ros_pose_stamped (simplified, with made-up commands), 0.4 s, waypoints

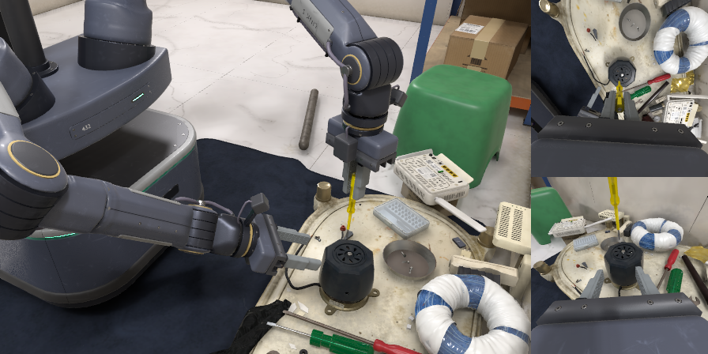R 571 15 179, 69 58 -43, 64 -77 -2, 57. L 631 59 317, 0 0 -100, 90 -44 0, 13. Camera 784 -571 790, -37 72 -58, 89 46 0
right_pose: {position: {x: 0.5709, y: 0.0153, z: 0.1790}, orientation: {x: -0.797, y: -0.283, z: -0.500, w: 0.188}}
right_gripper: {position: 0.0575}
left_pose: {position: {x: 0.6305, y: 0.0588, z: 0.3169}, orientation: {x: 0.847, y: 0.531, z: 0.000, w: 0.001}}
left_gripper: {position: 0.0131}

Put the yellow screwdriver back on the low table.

right_pose: {position: {x: 0.5441, y: 0.0127, z: 0.2040}, orientation: {x: -0.704, y: -0.324, z: -0.567, w: 0.279}}
right_gripper: {position: 0.0338}
left_pose: {position: {x: 0.6037, y: 0.0562, z: 0.2969}, orientation: {x: 0.972, y: 0.234, z: -0.001, w: 0.000}}
left_gripper: {position: 0.0000}
